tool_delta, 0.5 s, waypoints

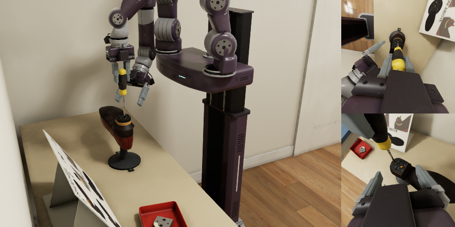R -171 520 1330, -31 72 -63, -90 0 44, 94. L -187 410 1277, 0 100 0, -90 0 -44, 33. Base. Camera 795, 0 40 92, 100 1 0

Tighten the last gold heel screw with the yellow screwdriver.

R500500500 L500497502501500636467 B500500500
